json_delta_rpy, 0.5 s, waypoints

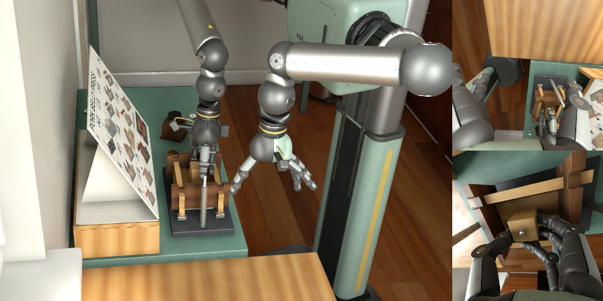R 452 45 108, 10 11 -99, -39 -91 -14, 35, tips 0 -28 145, 23 22 145, 0 25 146, -23 -8 140. L 413 309 223, 0 0 -100, 96 -27 0, 126, tips 0 76 145, 23 -102 129, 0 -74 147, -23 -102 129. Base. Camera 1033 1304 1078, -38 -74 -55, -91 42 6

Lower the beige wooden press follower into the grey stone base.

{"right": {"position": {"x": 2.1, "y": -0.1, "z": -9.5}, "rotation": {"roll": 0.4, "pitch": 1.1, "yaw": 0.0}, "grip": 0.16, "thumb": {"thumb_x": 0.0, "thumb_y": 25.8, "thumb_z": -9.6}, "index": {"index_x": 0.0, "index_y": -18.6, "index_z": -7.2}, "middle": {"middle_x": 0.0, "middle_y": -21.9, "middle_z": -7.7}, "ring": {"ring_x": 0.0, "ring_y": -0.1, "ring_z": 0.0}}, "left": {"position": {"x": 0.1, "y": 0.0, "z": 0.0}, "rotation": {"roll": 0.1, "pitch": 0.0, "yaw": 0.0}, "thumb": {"thumb_x": 0.0, "thumb_y": -0.2, "thumb_z": 0.1}, "index": {"index_x": 0.0, "index_y": -0.1, "index_z": -0.1}, "middle": {"middle_x": 0.0, "middle_y": -0.1, "middle_z": 0.0}, "ring": {"ring_x": 0.0, "ring_y": -0.1, "ring_z": -0.1}}, "base": {"forward": 0.1, "left": -0.4, "turn_left": 0.0}}
